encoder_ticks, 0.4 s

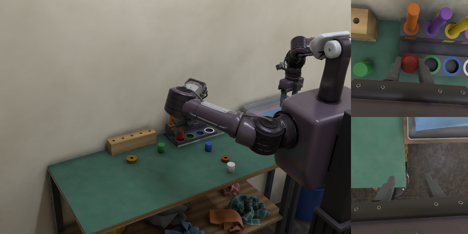R joints 135 45 -128 107 -78 27 137, 469 -249 192, 0 0 -100, 12 -99 0, 60. L joints 100 38 -112 86 -58 -11 141, 638 206 65, 43 2 -90, 5 -100 0, 32. Torso joints 664. Base. Camera -765 1017 1038, 76 -43 -49, -47 -88 4
3585,2565,588,3267,1163,2357,3609,60,3187,2477,771,3032,1383,1922,3651,32,664,0,0,2048

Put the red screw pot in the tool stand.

3585,2565,588,3267,1163,2356,3609,60,3181,2475,765,3031,1392,1918,3653,27,664,0,0,2048
